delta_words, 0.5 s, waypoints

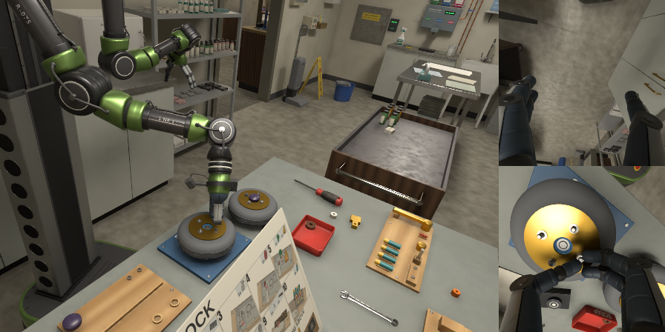R -21 572 676, 1 100 1, -10 -1 100, 0, tips 0 -9 128, 12 9 131, -12 6 129. L -275 454 1492, 7 99 12, -92 1 40, 126, tips 0 75 145, 12 -74 147, -12 -74 147. Base. Camera 648, 6 50 86, 99 -12 0

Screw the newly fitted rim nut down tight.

R left 2 down 1 near 7 cw 71t500505498i500494497m500499499 L right 0 B500500500
